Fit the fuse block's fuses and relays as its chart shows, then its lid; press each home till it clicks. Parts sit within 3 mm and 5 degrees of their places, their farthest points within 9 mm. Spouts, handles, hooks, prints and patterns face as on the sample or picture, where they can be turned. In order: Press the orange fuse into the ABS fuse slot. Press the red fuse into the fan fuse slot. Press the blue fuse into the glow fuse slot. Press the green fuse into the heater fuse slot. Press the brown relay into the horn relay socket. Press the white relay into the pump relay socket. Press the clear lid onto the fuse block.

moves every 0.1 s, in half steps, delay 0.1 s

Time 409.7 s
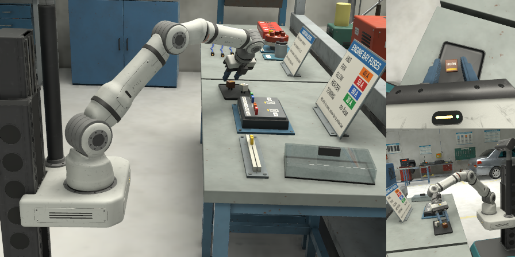C520 R541643782474576559592500540040e484583690

R500526500
R499518498
hold
R500502500
R500500500500500500460
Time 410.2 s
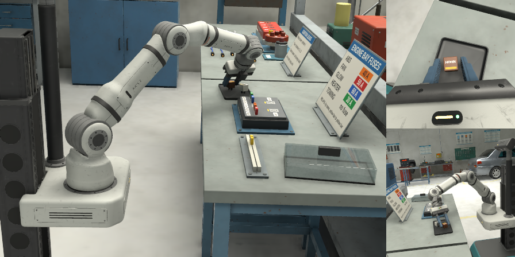C520 R541647782474576559592500540040e484584690

hold
hold
hold
hold
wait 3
R500492500
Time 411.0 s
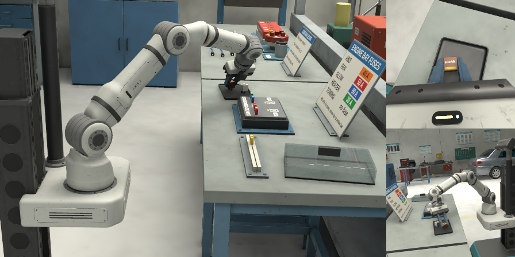C520 R541647782474576559592500540025e484584690

R500482500500502500500
R502472499500512500500
R504466495500522500500
R510462485500528500500
R515462475500534500500
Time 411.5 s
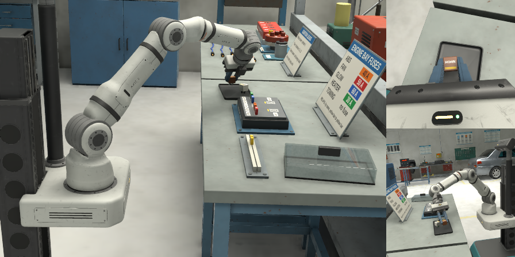C520 R542640780482576562596500527025e480578687

R518468464500536500500
R519474458500536500500
R522482454500538500500
R523488453500538500500
R522492452500536500500
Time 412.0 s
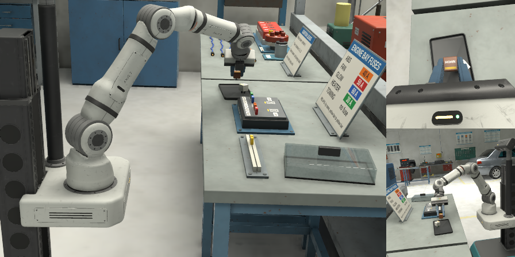C520 R547633769505576565600500492025e471568677

R523496449500536500500
R523496449500536500500
R521496450497536499500
R523498449497538499500
R523496449500538500500
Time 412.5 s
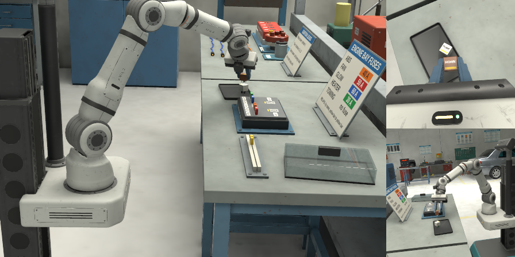C520 R554633755527576559591500459025e464561670

R523496449500536500500
R523498449500536500500
R522496447500538500500
R522496447500538500500
R520496448500536500500
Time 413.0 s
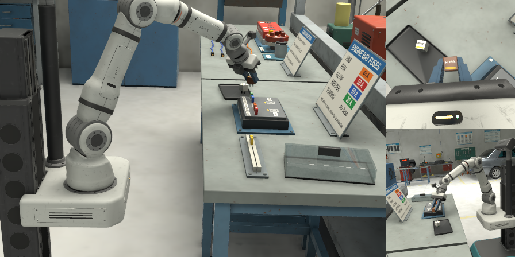C520 R560632741545576547572500430025e459558665

R522498447500536500500
R521498445498538501500
R521496445498538501500
R520496444500538500500
R520496444500538500500
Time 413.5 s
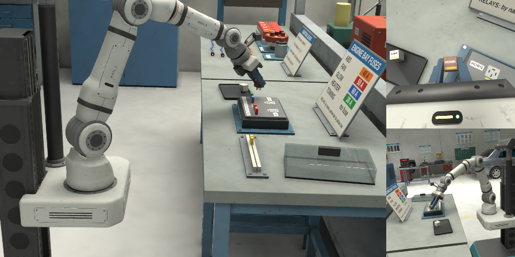C520 R565631727558576529544500410025e456556662

R518496445500538500500
R519498446500538500500
R518498445500538500500
R519500446500536500500
R516502453500532500500
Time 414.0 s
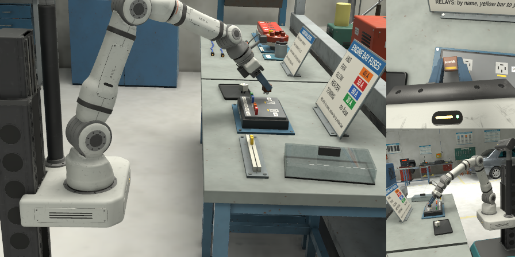C520 R570630712564576507511500401025e456556662

R511506461500524500500
R509510472500514500500
R505512481
R502508492
hold
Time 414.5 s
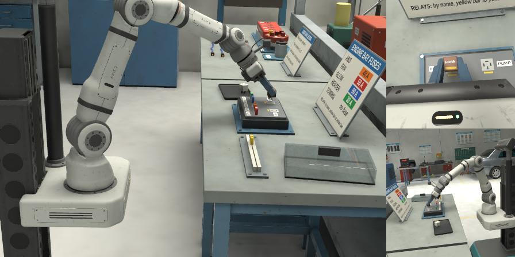C520 R573633705565576500499500400025e458557661

R500500500
hold
R500502500
R498508501
R499514503498500501500
R499514503
R501510502
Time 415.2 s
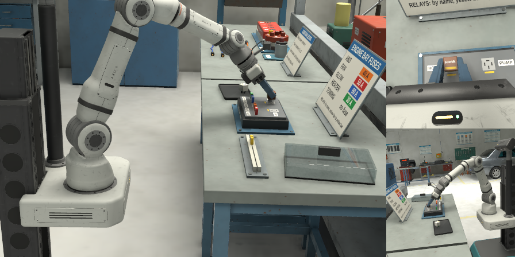C520 R573635705564577499499499400025e459557662

R500508500
R500510500
hold
R500508500
hold
hold
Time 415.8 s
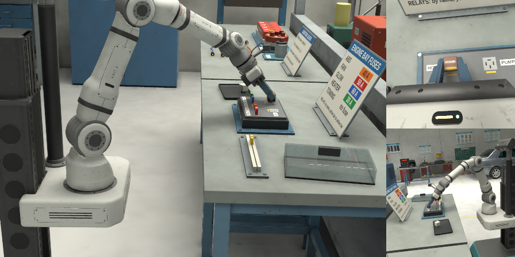C520 R572636705565576499500499400025e459557662

R500516500499500503500
R500524500500500504500
R500530500
R500534500499500505500
R501542502498500508500
R501546502
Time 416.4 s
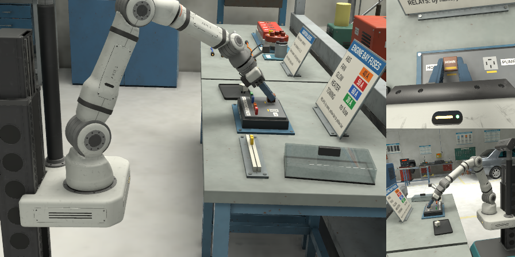C520 R572637705565576499500500400025e459557663

R500548500
R501550502
hold
hold
R500532500
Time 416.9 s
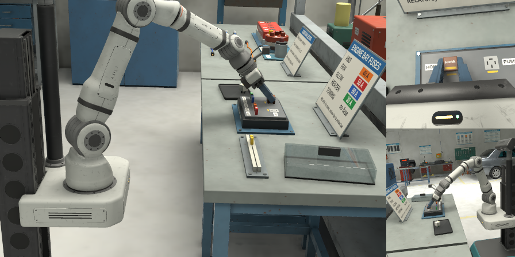C520 R572638705565576499500499400025e460558663

R500520500500502507500
R500508500500502504500
R500500500501500502500
R500498500
hold
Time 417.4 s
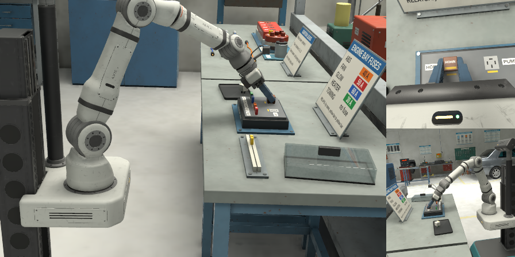C520 R572638705565576499500499400025e459558662

hold
R500498500500500500510
hold
hold
R500498500
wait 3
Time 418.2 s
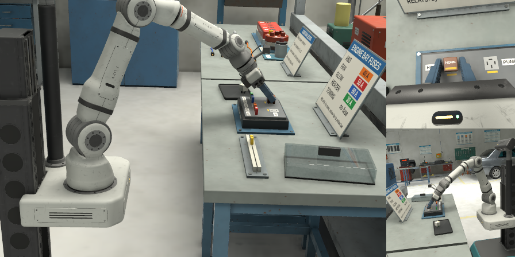C520 R572638705565576499500499400035e459557662

hold
R500492500
R500484500
R500472500
R498466504
R492468526500492500500
R485478553501484502505
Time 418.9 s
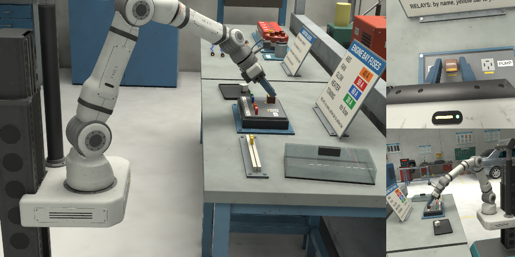C520 R572631706565576500500499400035e457557662

R481492577501478502500
R478504591500476500500
R474512597500474500500
R473512598502474499500
R473510598502472499500
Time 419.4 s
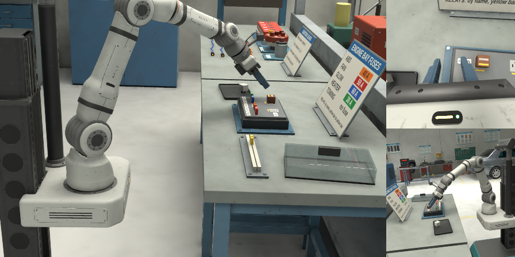C520 R566631729563577513522499402040e458558668

R473512598500472500500
R473514598500474500500
R472514596501474502500
R472512594503474501500
R475512587502474499500
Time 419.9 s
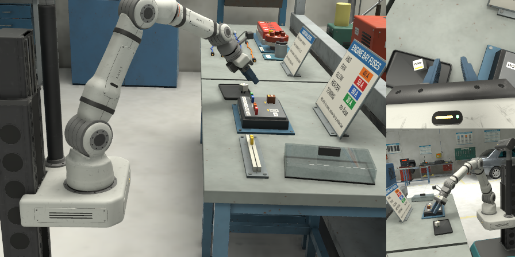C520 R559635755557577529545500411040e461563677

R479512573500480500500
R485512556500486500500
R490512534
R494512520
hold
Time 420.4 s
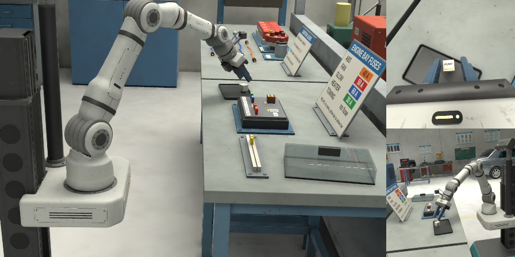C520 R555638771553577536556500417040e463566684

hold
hold
hold
R502510499500498500500
R502520499502496499500
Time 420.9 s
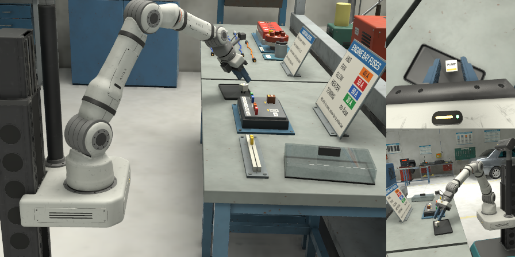C520 R554639771553577536556500417040e463566684

R503528501
R502532499
R500528500
R500518500
hold
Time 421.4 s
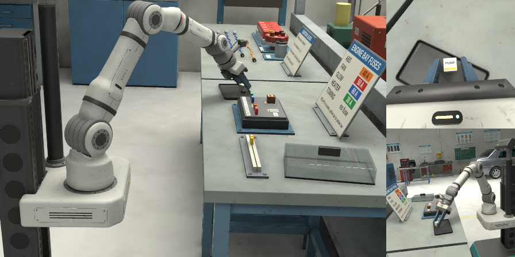C520 R555646771553576538558500418040e464568685

hold
R500500500500500500460
hold
hold
hold
